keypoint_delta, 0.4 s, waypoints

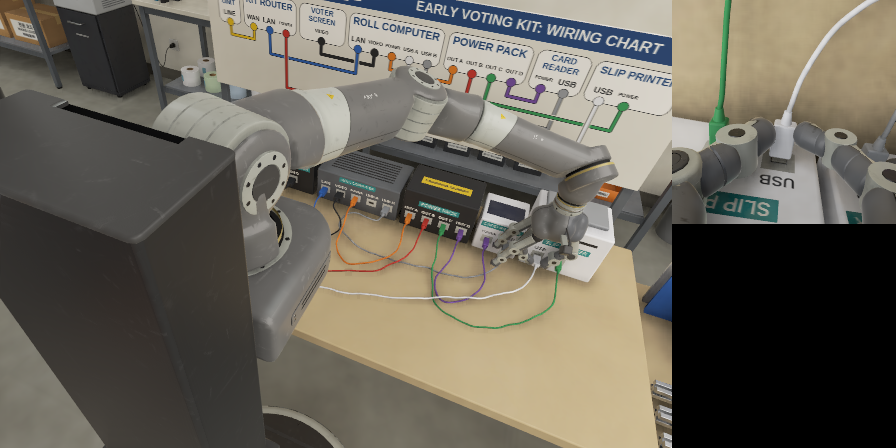R 535 722 723, 6 100 8, -96 3 27, 13, tips 0 -19 175, 30 97 176, 0 17 177, -30 94 176. Base. Camera 775, 4 66 75, 100 -6 0

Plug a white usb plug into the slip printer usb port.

R502500505489501507513500500t500521491i500500499m500469485r500502499 B500500500
